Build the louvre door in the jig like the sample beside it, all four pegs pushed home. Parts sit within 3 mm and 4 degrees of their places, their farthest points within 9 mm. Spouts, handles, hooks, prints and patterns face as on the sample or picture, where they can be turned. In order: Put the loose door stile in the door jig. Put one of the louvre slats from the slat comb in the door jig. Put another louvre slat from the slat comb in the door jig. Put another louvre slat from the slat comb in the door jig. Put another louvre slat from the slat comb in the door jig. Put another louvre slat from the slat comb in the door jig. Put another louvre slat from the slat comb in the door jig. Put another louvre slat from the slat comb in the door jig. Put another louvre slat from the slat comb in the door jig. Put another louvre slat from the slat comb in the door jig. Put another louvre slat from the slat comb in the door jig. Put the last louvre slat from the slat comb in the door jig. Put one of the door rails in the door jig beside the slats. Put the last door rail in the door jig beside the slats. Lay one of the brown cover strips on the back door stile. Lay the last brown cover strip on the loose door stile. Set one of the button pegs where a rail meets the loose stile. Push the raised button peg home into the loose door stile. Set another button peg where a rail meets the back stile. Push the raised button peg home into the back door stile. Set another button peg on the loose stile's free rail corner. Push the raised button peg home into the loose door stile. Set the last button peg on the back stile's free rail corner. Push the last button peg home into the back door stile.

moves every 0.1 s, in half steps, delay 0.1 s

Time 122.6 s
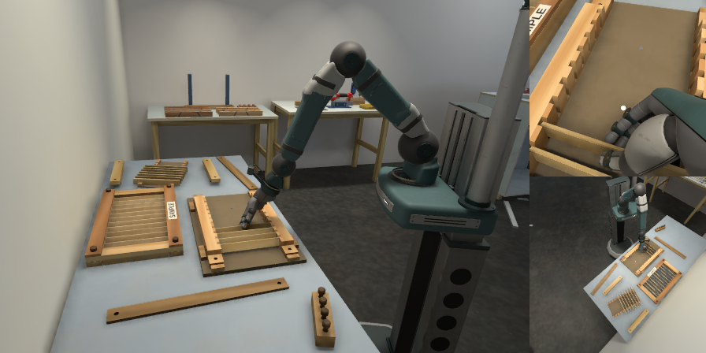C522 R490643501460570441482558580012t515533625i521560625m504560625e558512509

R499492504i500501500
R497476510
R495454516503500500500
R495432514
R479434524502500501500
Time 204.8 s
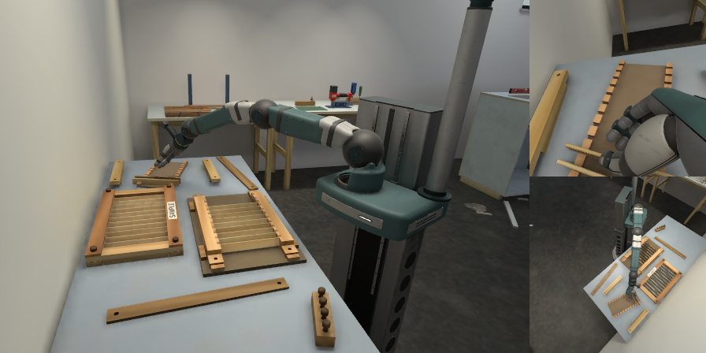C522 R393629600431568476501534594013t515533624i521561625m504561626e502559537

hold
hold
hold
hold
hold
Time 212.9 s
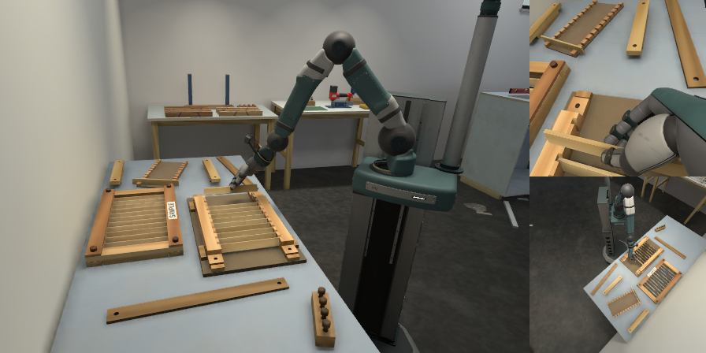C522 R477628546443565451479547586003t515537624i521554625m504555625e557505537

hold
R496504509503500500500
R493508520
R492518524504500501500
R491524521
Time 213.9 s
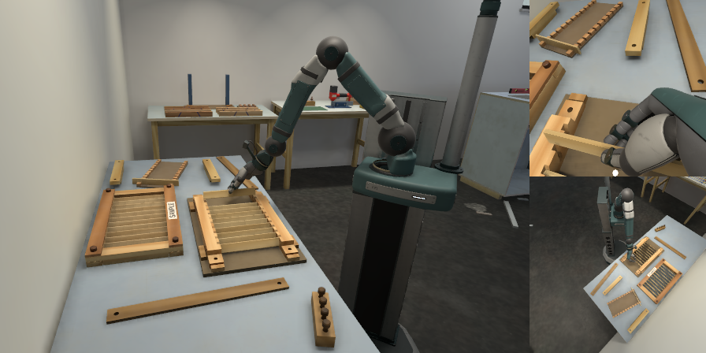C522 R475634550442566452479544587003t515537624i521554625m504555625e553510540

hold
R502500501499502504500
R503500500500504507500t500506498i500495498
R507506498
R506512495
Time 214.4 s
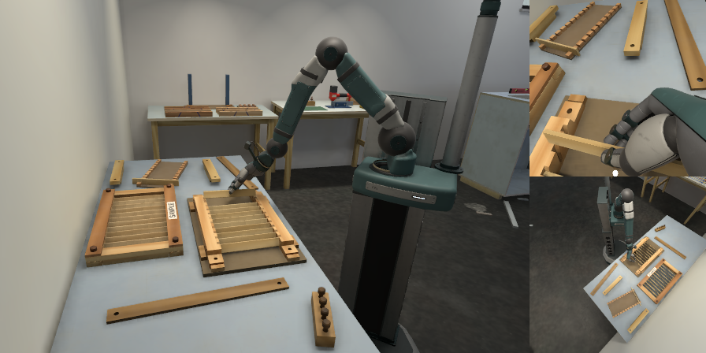C522 R476635550440564453479544587003t515537624i521553625m504555625e552510540

R505514494498500499500
R502514491500498497500
R500518490499496494500
R498524489499496494500
R501528488
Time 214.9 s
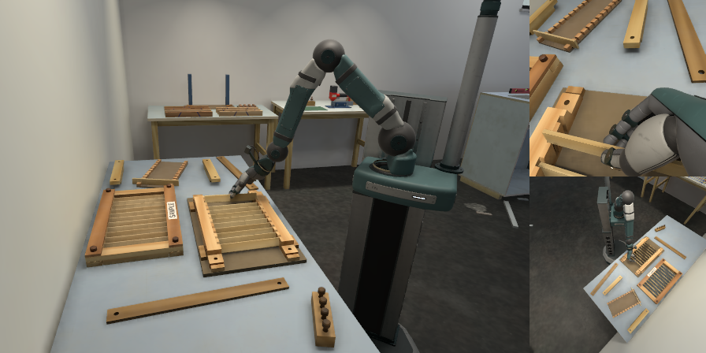C522 R476639547442566451479545587003t515537624i521553625m504555625e550513540

R504528488498500499500
R504518491498500499500
R501506496
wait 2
Rt500503499i500497499m500498499
Rt500499500i500499500m500499500
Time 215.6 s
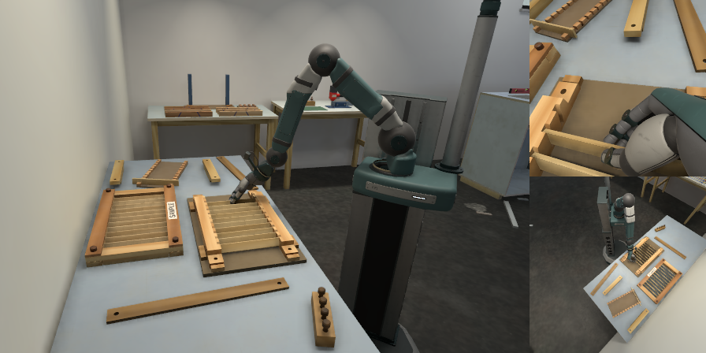C522 R477643546443566451479546586003t515537624i522554625m504555625e547515540

Rt500498500i500502500m500502500
Rt500496500i500504500m500505500
hold
Rt500499500i500504500
Ri500503500
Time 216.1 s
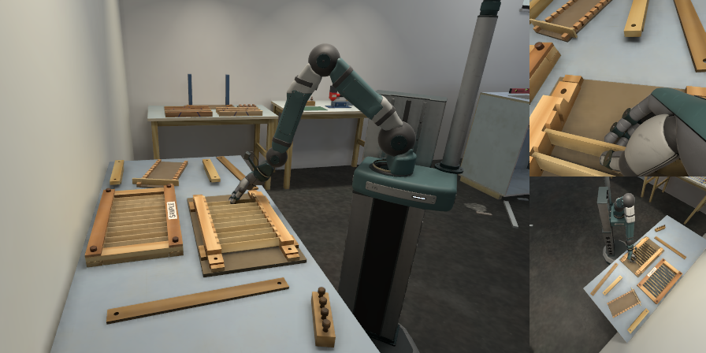C522 R477643546443566451479546586011t515533624i522558625m504560625e547515539

Rt501500500m500501500
R499492504t500499500
R496476512i499501500
R495454516503500500500
R494432515
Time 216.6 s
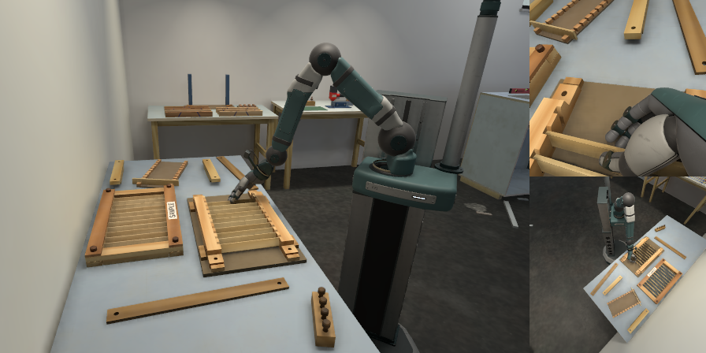C522 R476640547443566451479546586013t515533624i521561625m504561625e550512540

R472436514
R431460518502498501500
R400486522503496502500
R388498525506494502500
R389500524505494504500
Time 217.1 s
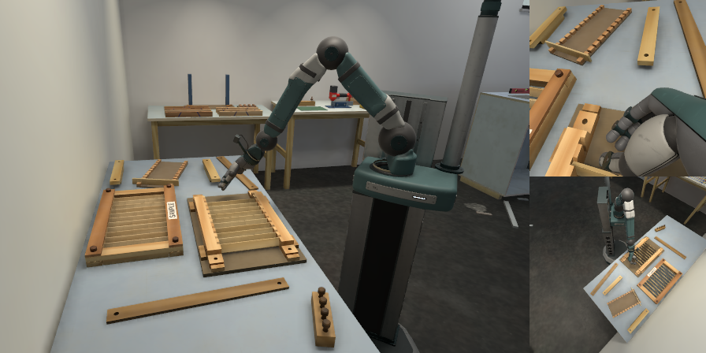C522 R461629552444567452477544587013t515533624i521561625m504561625e549513540

R388498525505496504500
R388500525503496502500
R387500527505496504500
R388502528505496504500
R388502528505496504500
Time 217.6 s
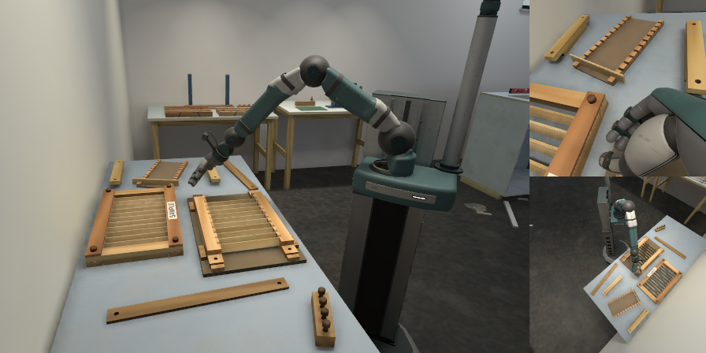C522 R430629559445568452472539588013t515533624i521561625m504561625e537530543

R392502526505496504500
R399500524505496504500
R417500520
R444500515503498502500
R468500509
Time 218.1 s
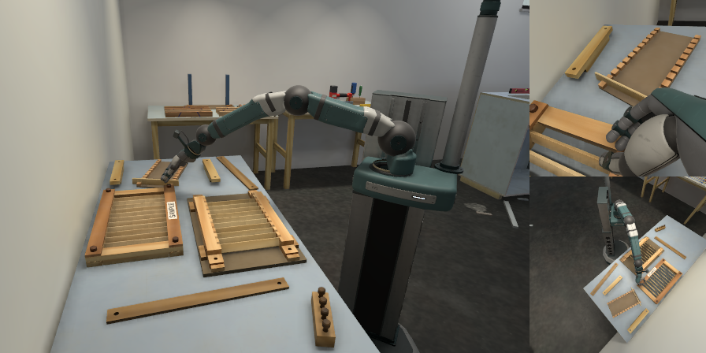C522 R408629563446569452469537588013t515533624i521561625m504561625e528554545

hold
hold
hold
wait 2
R500500500
R499500502
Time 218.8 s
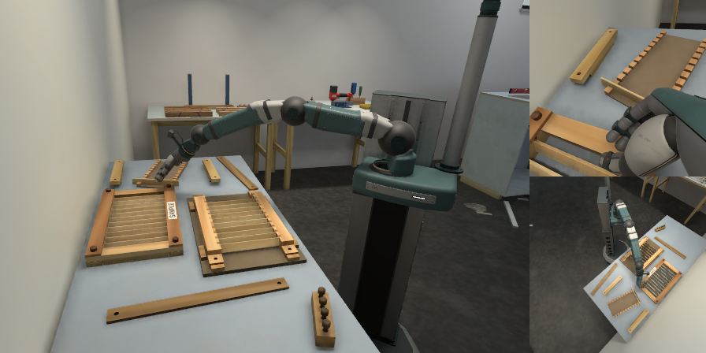C522 R405629564445569452468536588013t515533624i521561625m504561625e528557545

hold
hold
hold
B501500499
B507500493
B519500481
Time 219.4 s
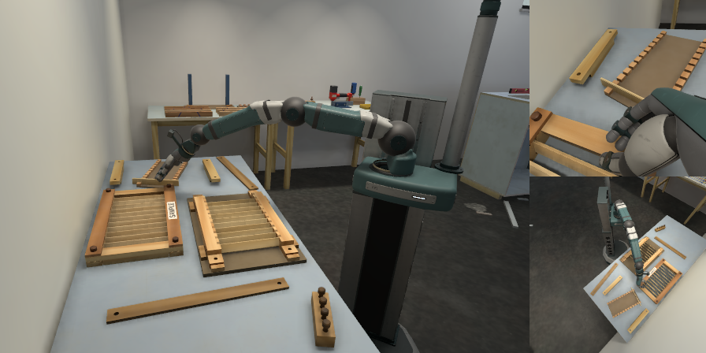C522 R405629565445568452468536588013t515533624i521561625m504561625e528557545

B534499470
R497502498 B547499464
R498500499 B557499456
R500500503 B563498448
B564498443
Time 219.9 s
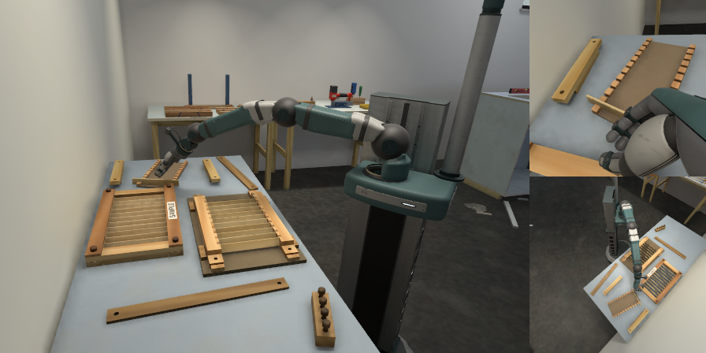C522 R400629578438569461482536592013t515533624i521561625m504561625e517557540

B562498444
B557499449
B549499455
B537500464
R502500501 B524500476
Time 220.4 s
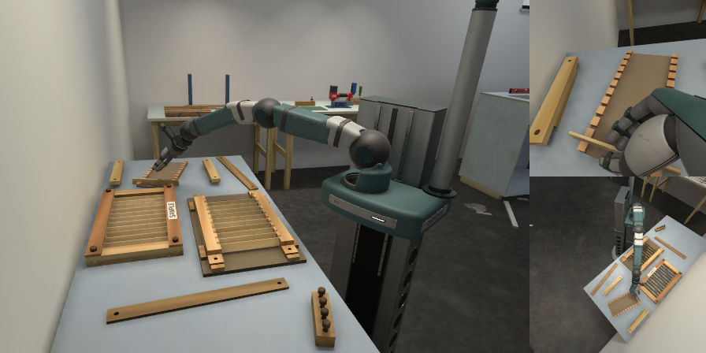C522 R394629594432569474500535593013t515533624i521561625m504561625e503557534

hold
R500498497
hold
hold
hold
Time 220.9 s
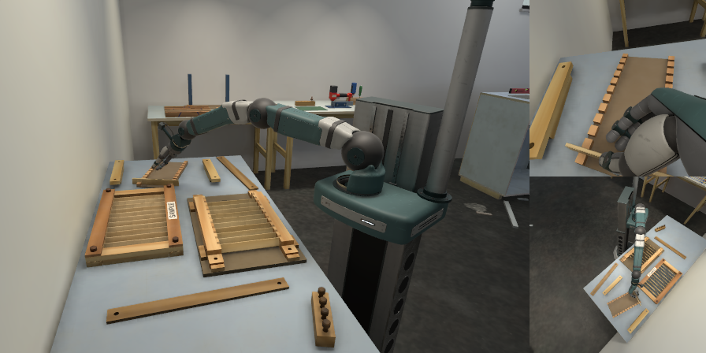C522 R394629595432569475501536593013t515533624i521561625m504561625e502557533

hold
hold
hold
hold
R500502500
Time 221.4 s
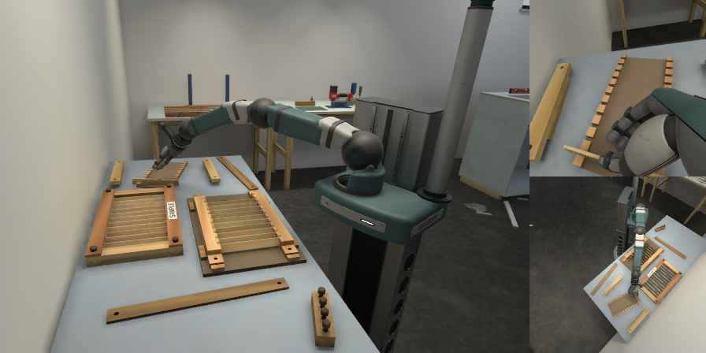C522 R394629595432569475502536593013t515533624i521561625m504561625e502557534

R500512497
R500526497
R499542494
R498548496
R500540497
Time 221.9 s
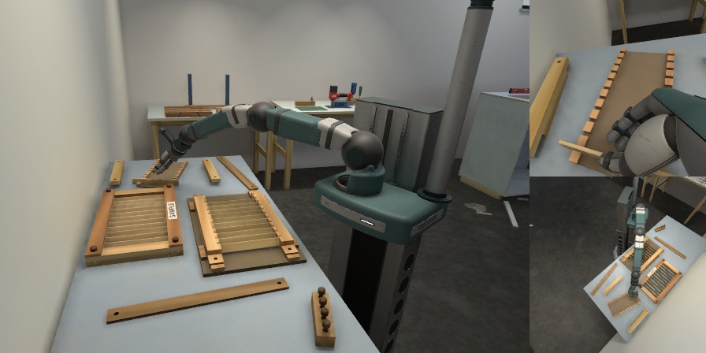C522 R394637594432568475501536593013t515533624i521561625m504561625e501562534

R500528500
R500514500
R500506500
hold
hold
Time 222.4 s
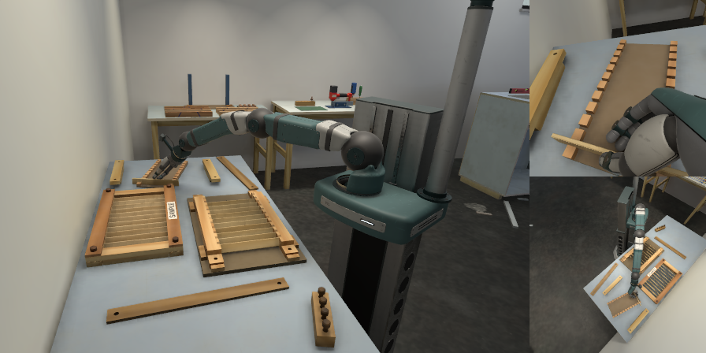C522 R394641594432568475501536593013t515533624i521561625m504561625e501566534

hold
hold
R501498498500500500500
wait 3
R498510499
R500520500
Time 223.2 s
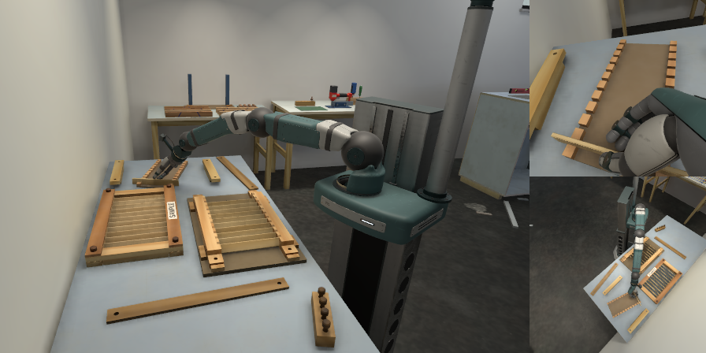C522 R394640594432568475501536593013t515533624i521561625m504561625e501566534

R500526500
R499522502
R500512500
hold
R501504498
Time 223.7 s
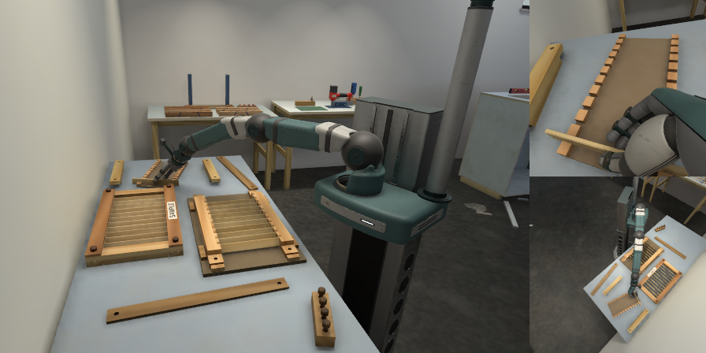C522 R394645594431568475501536593013t515533624i521561625m504559624e501570534

Rm500502501
Rt500504500i500495500m500497501
hold
Rt500504500i500494500m500496501
Rt500504500i500494500m500501500
Rt500499500i500494500m500501500
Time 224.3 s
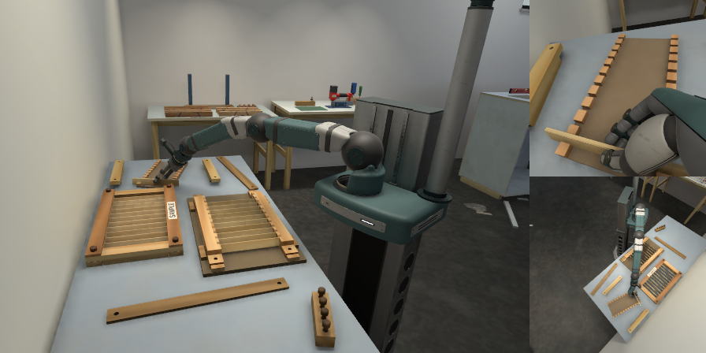C522 R394645594432568475501536593005t515536625i521555626m504556625e501570534

Rt500503499i500498499m500499500
Rt501507497i500497497m500497499
Rt501512496i500496497m500497499
R498500499
R499488502t501507498i500498499
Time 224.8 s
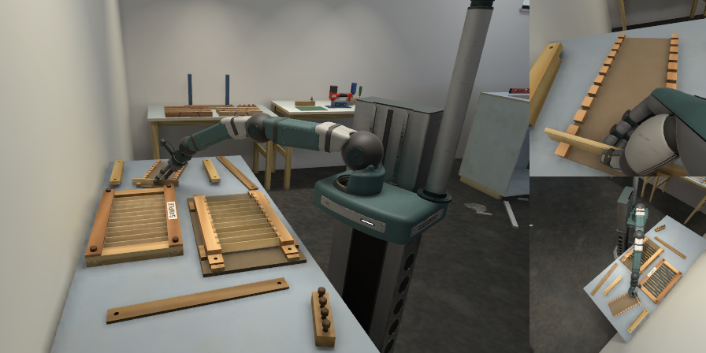C522 R394645594432568475501536593003t515536624i521553625m504555625e501570534

R499472504
R499448504
R504432498i499497499
R516430482t501507498i499496499
R534440465497502500500t502508498
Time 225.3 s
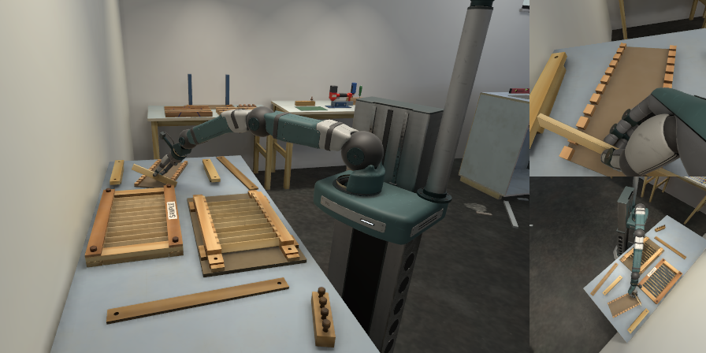C522 R395633594431568475501536593003t515537624i521554625m504555625e502557533

R555464444494502501500t501509498i500494498m500497499
R573486427493502500500
R580498418491502498500i500493497
R581500416491502498500m500496498
R580502415492502497500
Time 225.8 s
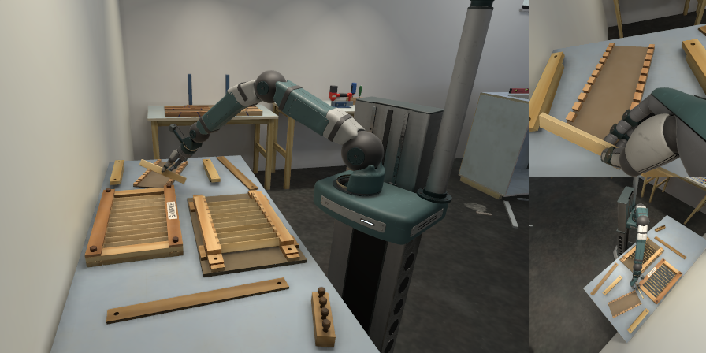C522 R410628579430567473504540592002t515538624i521554625m504555625e509529526

R580502415492502497500
R578502416491502498500
R578502416
R573502420494500498500
R564502428494500498500
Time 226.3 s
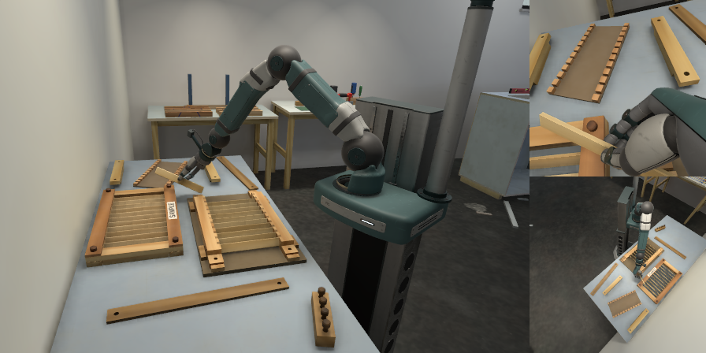C522 R433628556430565471505546589002t515538624i522554625m504555625e518513518

R547502448494500498500
R529502465
R513500482t501508497i499495498m500497499
R503500492t501506498i499496499
hold
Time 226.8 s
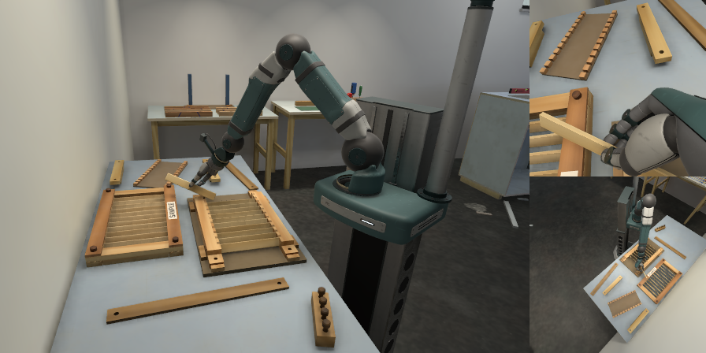C522 R441628548431565469506548588002t515538624i521554625m504555625e521509514

hold
Rm500498499
hold
R500494500
R500482500
R500468500
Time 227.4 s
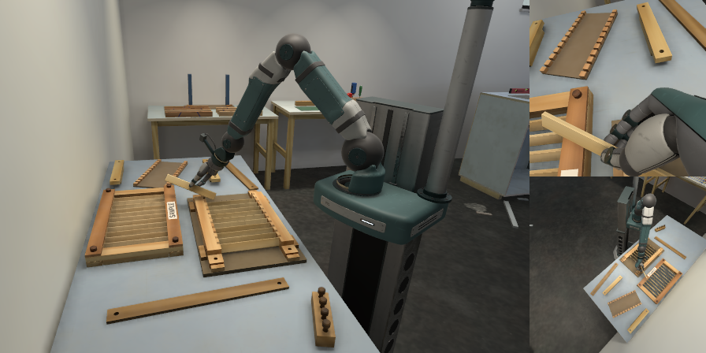C522 R440627548431565469506548588002t515537624i521554625m504555625e521508514

R500458500
R500460500
R500468500
R500482500
R500492500
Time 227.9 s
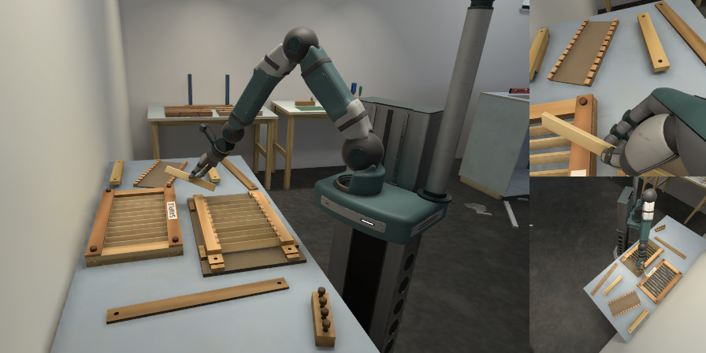C522 R441619548431565469506548588002t515537624i521554625m504555625e526504511

hold
hold
hold
B497500502
B488500508
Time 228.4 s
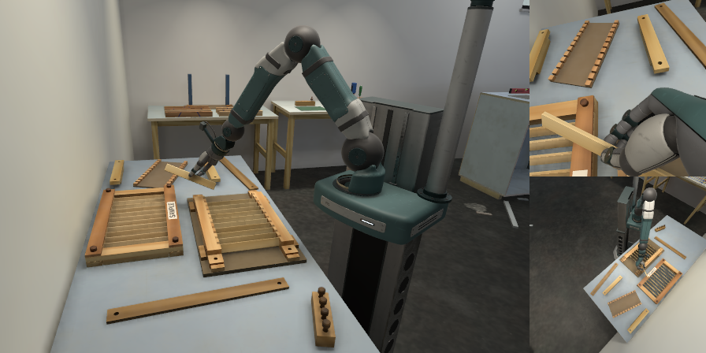C522 R441618548431565469506548588002t515537624i521554625m504555625e526504511

B475500518
B462499531
R503498500 B451498542
B443497547
B436496550
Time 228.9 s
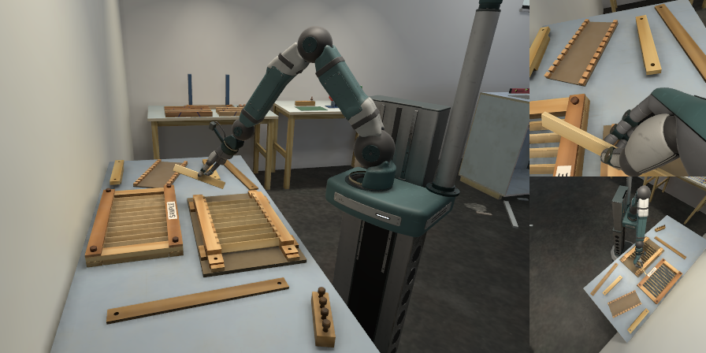C522 R451618549434565463498548588002t515537624i521554625m504555625e540504520

R500500500 B433495552
B432495550
R500500500 B434496546
B440496541
B447496536
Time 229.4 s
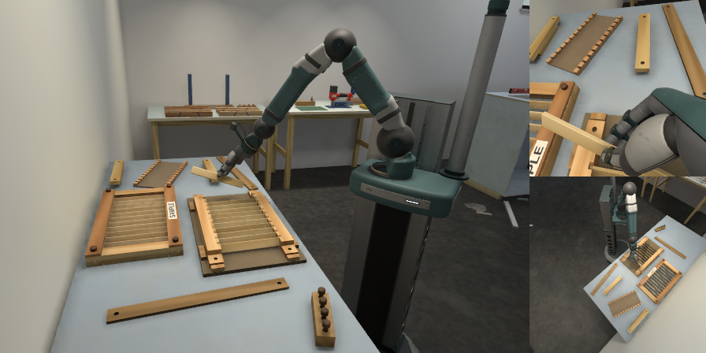C522 R468618550441565452484548586002t515537624i521554625m504555625e560504536

B458497528
Rt500506498 B470498517
R497502500 B484498508
hold
R498500499
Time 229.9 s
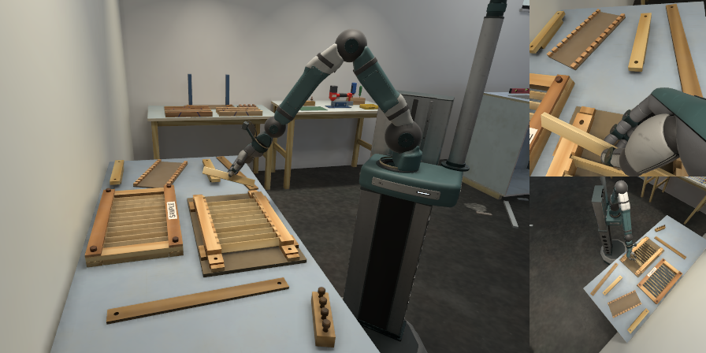C522 R475618552444565449478548585003t515537624i521554625m504555625e567504544

hold
hold
hold
hold
R497512508503496492500 B500500500
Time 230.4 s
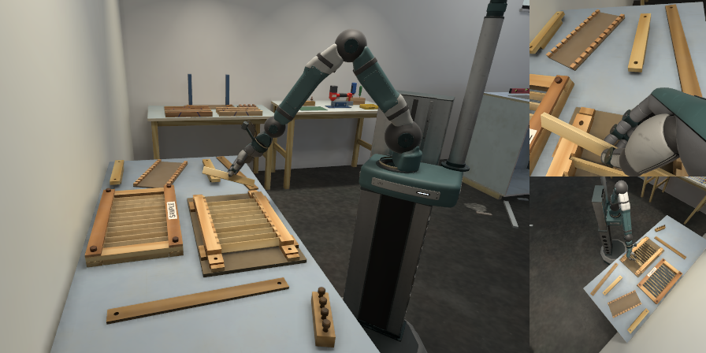C522 R474618552444565449478548585003t515537624i521554625m504555625e567504544

R492524517506490482500
R489536524507486475500
R486540525506484472500
R488546526506484472500
R490546523504484475500
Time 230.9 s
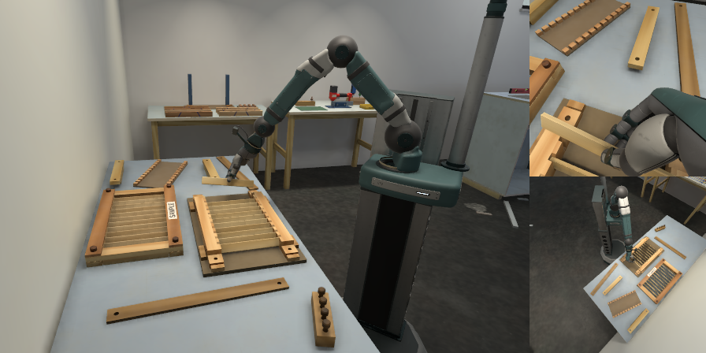C522 R472627557465577447478548585003t515537624i521554625m504555625e560511548

R494540511502490484500
R500528497500496493500
R502516494
hold
R500500500
